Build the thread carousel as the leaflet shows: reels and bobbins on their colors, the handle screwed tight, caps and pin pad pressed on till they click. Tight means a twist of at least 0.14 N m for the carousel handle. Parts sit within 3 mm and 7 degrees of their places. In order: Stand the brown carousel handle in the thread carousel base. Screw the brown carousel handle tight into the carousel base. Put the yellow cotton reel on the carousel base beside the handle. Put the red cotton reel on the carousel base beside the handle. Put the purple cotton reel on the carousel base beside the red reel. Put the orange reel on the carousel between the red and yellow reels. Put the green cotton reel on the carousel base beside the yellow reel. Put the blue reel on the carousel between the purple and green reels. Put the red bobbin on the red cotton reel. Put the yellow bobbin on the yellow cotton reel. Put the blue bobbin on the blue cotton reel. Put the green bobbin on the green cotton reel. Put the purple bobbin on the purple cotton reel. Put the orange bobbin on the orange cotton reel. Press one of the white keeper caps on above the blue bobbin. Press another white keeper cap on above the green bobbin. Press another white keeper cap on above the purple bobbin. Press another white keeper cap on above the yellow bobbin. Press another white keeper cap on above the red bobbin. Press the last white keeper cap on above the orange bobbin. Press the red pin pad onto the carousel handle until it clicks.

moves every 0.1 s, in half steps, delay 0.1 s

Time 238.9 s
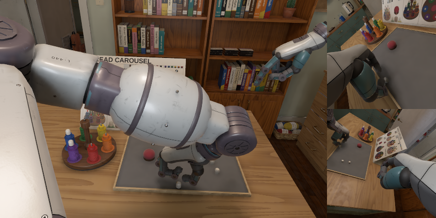C530 R602568417500600500404500528000t544596617i540636650m508550580e691550330 L516621360500600500594500467011t524464633i526419635m509445592e440524325

L501508501
L501518501
L501526501
L501528501
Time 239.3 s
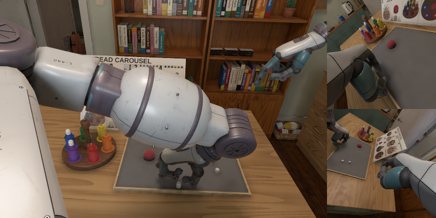C530 R602568417500600500404500528000t544596617i540636650m508550580e691550330 L516624360500600500594500467011t524464633i526419635m509445592e441526326

L500526500
L500520500t500499500i500502500
L500512500500500500500t500496500i500505500
L501508499t500492500
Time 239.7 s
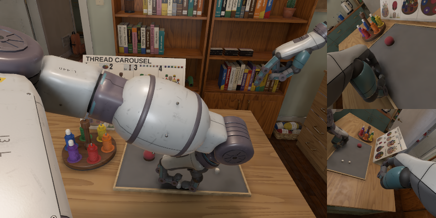C530 R602568417500600500404500528000t544596617i540636650m508550580e691550330 L516628360500600500594500467009t524463633i526421635m509445592e441529327

Lt500497500i500505500
L500502500t500498500i501505500
Lt500499500i501505500
Lt500501500i500501500
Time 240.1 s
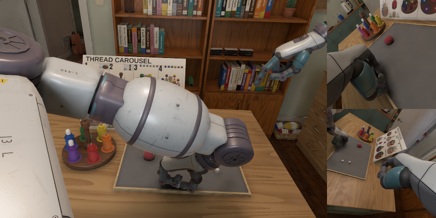C530 R602568417500600500404500528000t544596617i540636650m508550580e691550330 L516629360500600500594500467002t524459634i527427636m509445592e441530327

Lt500499498i500502498m500500498
Lt501496497i501504497m500501496
Lt501494497i501505497
Lt501493498i501506498m500500496
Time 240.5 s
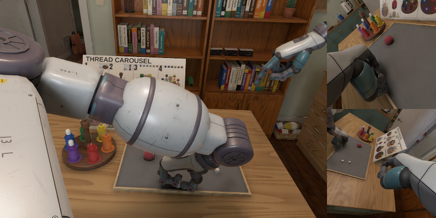C530 R602568417500600500404500528000t544596617i540636650m508550580e691550330 L516629360500600500594500467001t524459632i527428634m509446589e441530327

Lm500500496
Lm500500496
Lm500500496
L500498500m500500496
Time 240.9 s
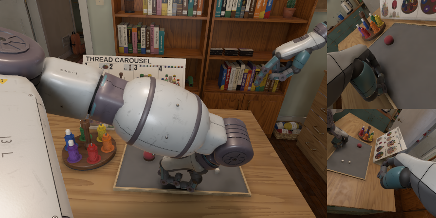C530 R602568417500600500404500528000t544596617i540636650m508550580e691550330 L516629360500600500594500467001t524458633i527428635m509446584e441530327

L500486500e503488497
L497474503m500500496e497478492
L486462512500502500500e487474482
L471460519e475478474
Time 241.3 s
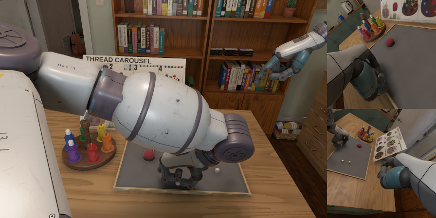C530 R602568417500600500404500528000t544596617i540636650m508550580e691550330 L516625361500600500594500467001t524458633i527428635m509446580e441527327

L452456534500504500500m500498499e459478462
L436456547500506500500e452480455
L424458555500508500500e445484448
L418460558500508500500e443490447
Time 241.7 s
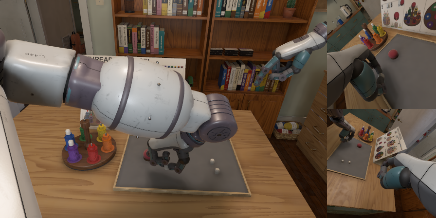C530 R602568417500600500404500528000t544596617i540636650m508550580e691550330 L503615370500600500593500462002t524458633i527428635m509444579e431522317

L417464559500508500500e449494449
L416468561501508501500e452498452
L414470562501508501500e460498457
L414472562503508500500e462502459
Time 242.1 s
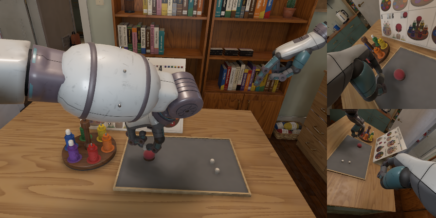C530 R602568417500600500404500528000t544596617i540636650m508550580e691550330 L486608382500600499590500457002t524458633i527428635m509444579e421521307

L414472562503508500500e461518463
L413476561501508501500e461534469
L413478564501506501500
L413482564503506500500
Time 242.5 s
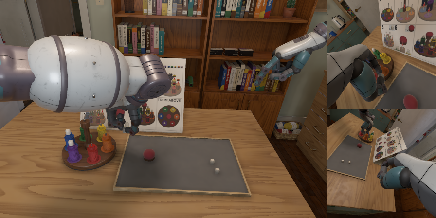C530 R602568417500600500404500528000t544596617i540636650m508550580e691550330 L470604394500600499588500453002t524458633i527428635m509444579e415524302

L420484562503508500500
L425490553501508501500
L438500546501506501500e493506493
L449508540503504500500e496504496
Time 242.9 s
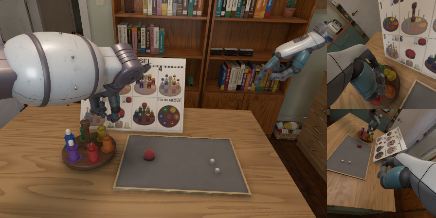C530 R602568417500600500404500528000t544596617i540636650m508550580e691550330 L452601406500600499585499448001t524458633i527428635m509444579e411528298

L466518528503504500500
L479524516
L490528507
L497526503
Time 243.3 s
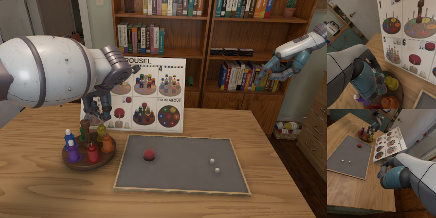C530 R602568417500600500404500528000t544596617i540636650m508550580e691550330 L447605411500600500584500447001t524458633i527428635m509444579e410530298

L500516500
L501506499
hold
hold
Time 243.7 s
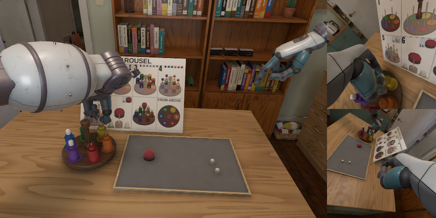C530 R602568417500600500404500528000t544596617i540636650m508550580e691550330 L447607411500600500585500447001t524458633i527428635m509444579e410531298

L500504500
L500508500
L500510500
L501512499
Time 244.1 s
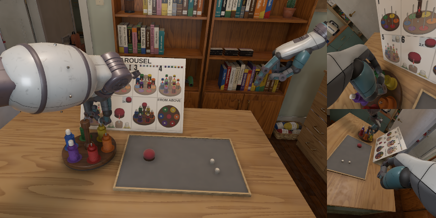C530 R602568417500600500404500528000t544596617i540636650m508550580e691550330 L447608411500600500585500447001t524458633i527428635m509444579e410532299

L501512499
L500512500
hold
hold
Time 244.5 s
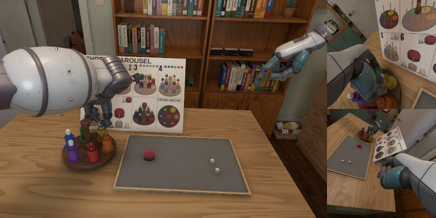C530 R602568417500600500404500528000t544596617i540636650m508550580e691550330 L447611410500600500585500447001t524458633i527428635m509444579e410533299

hold
L500506500t501493497i501507497
L500512500t502491496i502508496
L500516500
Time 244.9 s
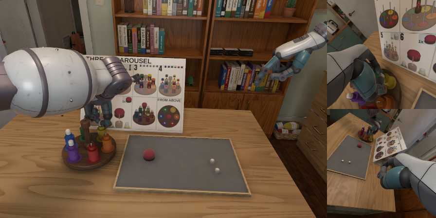C530 R602568417500600500404500528000t544596617i540636650m508550580e691550330 L447611410500600500585500447001t524458633i527428635m509444579e410533299

L500516500i502509496
L500518500e501498501
L500520500
hold
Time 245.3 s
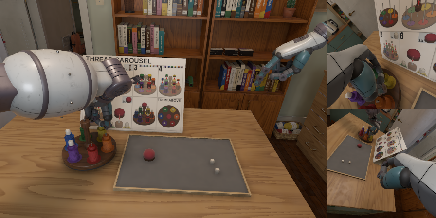C530 R602568417500600500404500528000t544596617i540636650m508550580e691550330 L447612410500600501585501447001t525457632i528428634m509444579e410533299

hold
hold
L500508500
L500500500
L500496500
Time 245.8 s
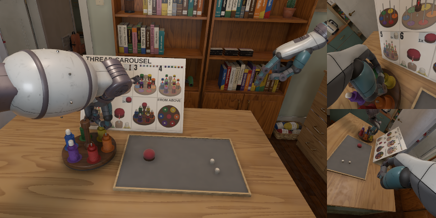C530 R602568417500600500404500528000t544596617i540636650m508550580e691550330 L447612410500600501585500447001t525457632i528428635m509444579e410533299

L500492500
hold
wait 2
L500498500t501495499i500505498
L500500500t500501500i500501500
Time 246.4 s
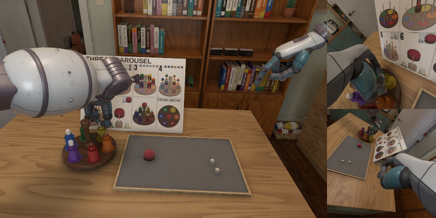C530 R602568417500600500404500528000t544596617i540636650m508550580e691550330 L447611410500600500585500447003t524459633i527428636m509444579e410533299

Li500499500
hold
Lt500500499i500499499
Lt500501499i500499499
Lt501505500i500495499m500500501
Lt500507501i499491500m500501506
Lt500505501i499494500m500500507
L500498500t500501500m500500507
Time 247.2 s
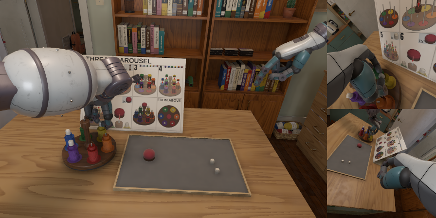C530 R602568417500600500404500528000t544596617i540636650m508550580e691550330 L447611410500600500585500447012t525465633i527420635m509445582e410533299

L500486500i499500500m500500507
L503474500m500501506
L510468498t499499500m500501505
L521470495
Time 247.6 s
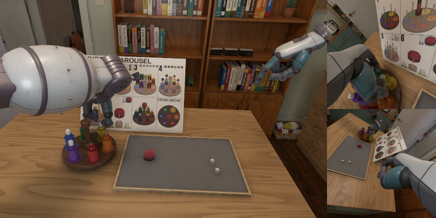C530 R602568417500600500404500528000t544596617i540636650m508550580e691550330 L447608410500600501585500447012t525464633i526419635m509445591e410532299

L542474490500498500500e513480509
L565480484500496500500e523478522
L587488477499494501500e532480533
L600494476499494501500e537480537
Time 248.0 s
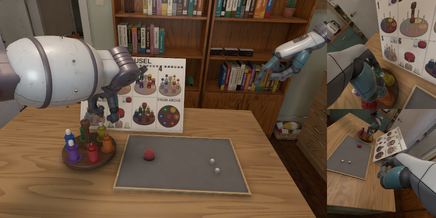C530 R602568417500600500404500528000t544596617i540636650m508550580e691550330 L457603408500600501586500448011t524464633i526419635m509445592e414528302

L607500474497494500500e544482544
L608504472499494499500e545486545
L611508472499494499500e550492549
L611510472500494500500e557494553
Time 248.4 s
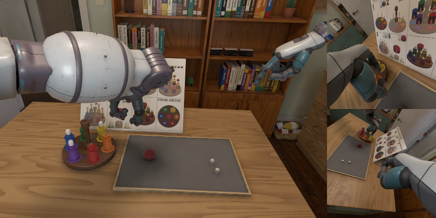C530 R602568417500600500404500528000t544596617i540636650m508550580e691550330 L476603403500600501588500452011t524464633i526419635m509445592e421525309

L611512472499494501500e564490555
L611512472497494500500e565492553
L610514474499492499500e570498554
L608516472499492499500e571502553
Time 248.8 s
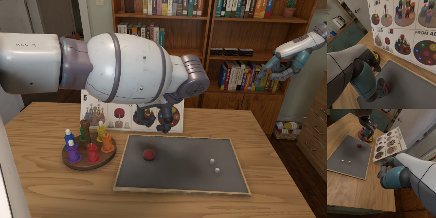C530 R602568417500600500404500528000t544596617i540636650m508550580e691550330 L502605397500600501590500456011t524464633i526419635m509445592e437524322

L608518472499494499500e575502551
L608518472499494499500e581508551
L607522474500494500500e581510548
L601526474499494501500e582508544
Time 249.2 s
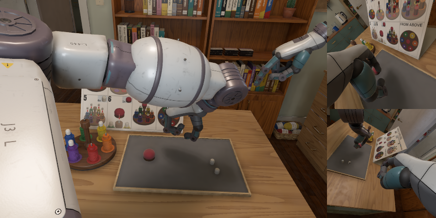C530 R602568417500600500404500528000t544596617i540636650m508550580e691550330 L524609391500600501592500461011t524464633i526419635m509445592e453525333

L591526479499494499500e586486534
L579530480499496499500e582484527
L558530485e556496519
L538534489500498500500e536516517
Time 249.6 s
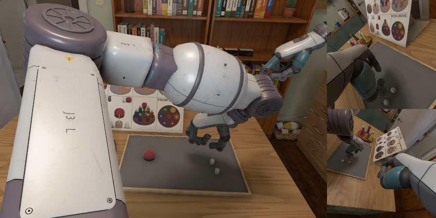C530 R602568417500600500404500528000t544596617i540636650m508550580e691550330 L542614387500600500593500464011t524464633i526419635m509445592e469523339

L517532497e519520512
L506528500e507514507
L500516500
hold
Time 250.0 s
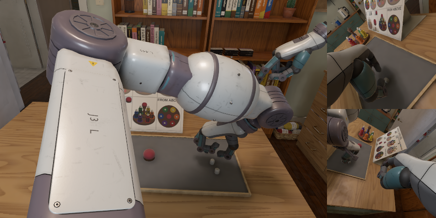C530 R602568417500600500404500528000t544596617i540636650m508550580e691550330 L545620386500600500594501465011t524464633i526419635m509445592e472526340

hold
hold
L499508501
L499518501
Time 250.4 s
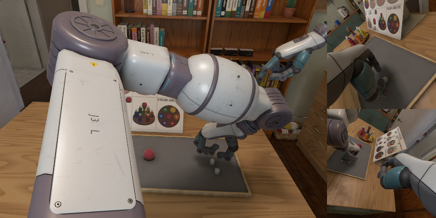C530 R602568417500600500404500528000t544596617i540636650m508550580e691550330 L545621386500600501594500465011t524464633i526419635m509445592e472527341

L499526501
L500528500
L500526500
L500520500i500501500
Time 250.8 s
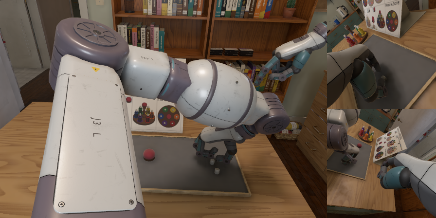C530 R602568417500600500404500528000t544596617i540636650m508550580e691550330 L545626386500600500594500465011t524464633i526419635m509445592e472530342

L500512500t500496500i500505500
L500508500t500492500
Lt500495500i500505500
L500502500t500498500i500505500
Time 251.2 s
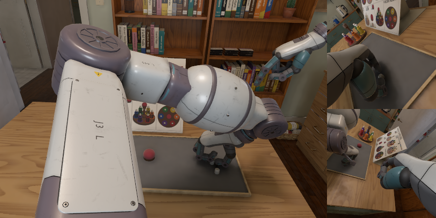C530 R602568417500600500404500528000t544596617i540636650m508550580e691550330 L545629386500600500594500465004t524459633i526423635m509445592e472531342

hold
Lt500502500i500501500
Lt501499499i501502499m500500498
Lt501496497i501504497m500501496
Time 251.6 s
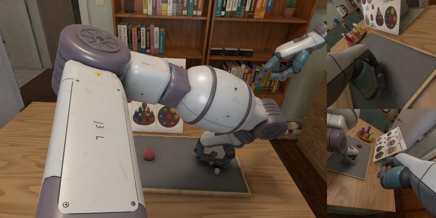C530 R602568417500600500404500528000t544596617i540636650m508550580e691550330 L545629386500600501594500465003t524460633i527426635m509445592e472531342

Lt501495497
Lt501493498i501506498m500500496
Lm500500496
Lm500500496
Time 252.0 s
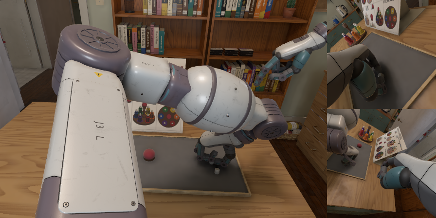C530 R602568417500600500404500528000t544596617i540636650m508550580e691550330 L545629386500600500594500465001t524458632i527428634m509446588e472531342

Lm500500496
L500498500m500500496
L497488500m500500496
L494476500e493482493
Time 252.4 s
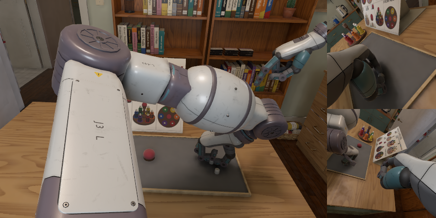C530 R602568417500600500404500528000t544596617i540636650m508550580e691550330 L545628386500600500594500465000t524457632i527428635m509446582e472531342

L482464499t501493498i501506498m500499497e480472487
L465460497e465474481
L439458498e444472472
L419460498499498499500e428470463
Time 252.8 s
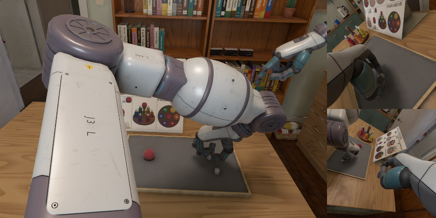C530 R602568417500600500404500528000t544596617i540636650m508550580e691550330 L540621385500600501594500465000t524457633i528428635m509445579e465526338

L405460499
L398464498499498501500
L395468498e415482448
L395470498499498501500e416482443
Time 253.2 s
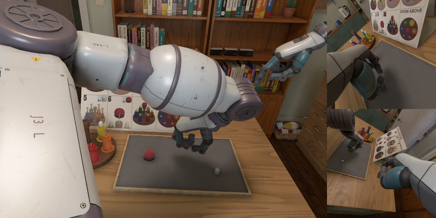C530 R602568417500600500404500528000t544596617i540636650m508550580e691550330 L521613385500600500594500466000t524457633i528428636m509445579e447521328

L394472496500498500500e419488440
L394474496e419494438
L394476496500498500500e426492436
L392476498
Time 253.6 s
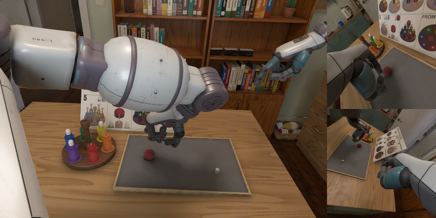C530 R602568417500600500404500528000t544596617i540636650m508550580e691550330 L501608384500600500594500467000t524457633i528428636m509445579e434519319

L392476498500498503500
L391478496500498503500e436506434
L394480496e440504433
L394484496500498500500
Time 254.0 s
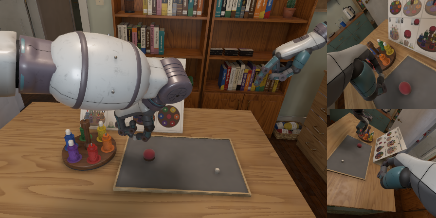C530 R602568417500600500404500528000t544596617i540636650m508550580e691550330 L479604384500600500595500468000t524457633i528428636m509445579e420520305

L397488496500496500500e440538438
L404494497e446544444
L416504498e460534455
L435508499e472518463
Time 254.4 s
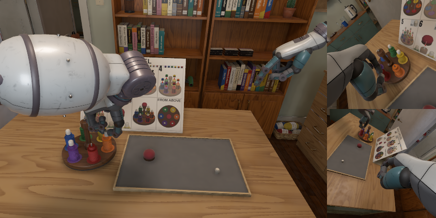C530 R602568417500600500404500528000t544596617i540636650m508550580e691550330 L456601383501600500595499470000t524457633i528428636m509445579e406527289

L455516499
L473522499501498501500
L487526499
L496524502
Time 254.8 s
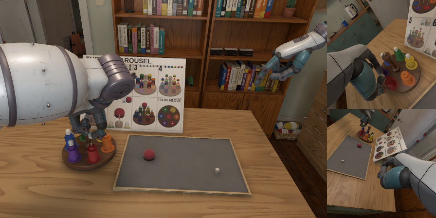C530 R602568417500600500404500528000t544596617i540636650m508550580e691550330 L447605383500600500595500470000t524457633i528428636m509445579e403530286

L500516500
hold
hold
hold
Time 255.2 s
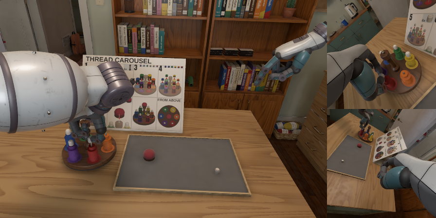C530 R602568417500600500404500528000t544596617i540636650m508550580e691550330 L447607383500600500595500470000t524457633i528428636m509445579e403531286

L501504499
L501506499
L501510499
L499510499
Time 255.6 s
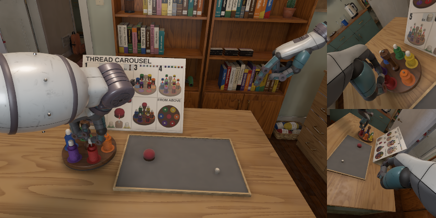C530 R602568417500600500404500528000t544596617i540636650m508550580e691550330 L447608383500600500595500470000t524457633i528428636m509445579e403531286

L499512499
L500510500
hold
L500502500
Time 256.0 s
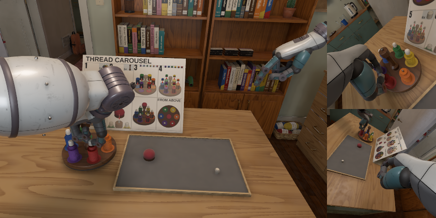C530 R602568417500600500404500528000t544596617i540636650m508550580e691550330 L447610382500600500595500470000t524457633i528428636m509445579e403532287

hold
hold
L500506500t503491496i501508496m500499500
L500512500i501509496e501498501
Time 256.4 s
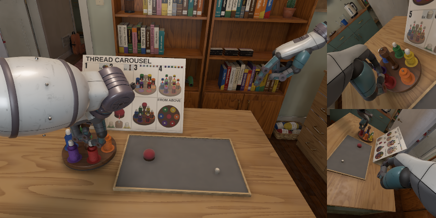C530 R602568417500600500404500528000t544596617i540636650m508550580e691550330 L447611382500600500595500470000t524457633i528428636m509445579e402532287

L500516500t502490495i501510495
L500516500t502490496
L500518500
L500518500
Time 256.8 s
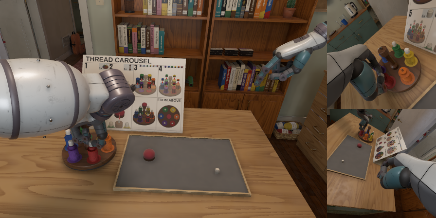C530 R602568417500600500404500528000t544596617i540636650m508550580e691550330 L447612382500600501596500470000t525457632i527428635m509444579e403532287

L500518500
hold
hold
L500508500
L500500500
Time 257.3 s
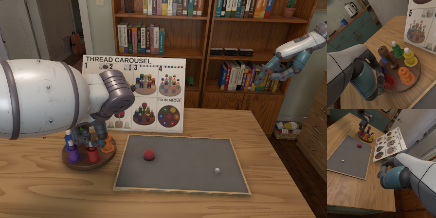C530 R602568417500600500404500528000t544596617i540636650m508550580e691550330 L447612382500600501596500470000t525457632i527428635m509444579e403532287

L500494500
L500492500
hold
hold
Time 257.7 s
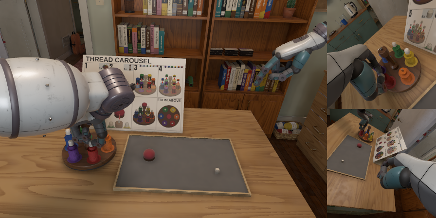C530 R602568417500600500404500528000t544596617i540636650m508550580e691550330 L447611382500600500595500470000t525457633i527428636m509444579e403532287

hold
Lt501495498i501505498
L500500500t500501500i500501500
Li500499500
Lt500501500
Lt500501500i500499499
Lt500502500i500499499
Lt500506500i499495499m500500501
Lt500508500i499492499m500501506
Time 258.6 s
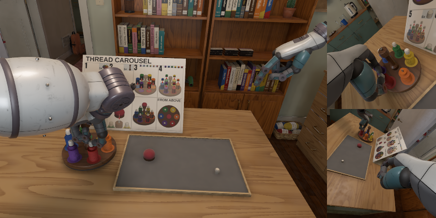C530 R602568417500600500404500528000t544596617i540636650m508550580e691550330 L447611383500600500595500470005t525460633i526425635m509444579e403532287

Lt499505500i499494500m500502509
L500498500t500501500i500498500m500502509
L500486500m500500507
L501474499t500499500m500500505e501486496
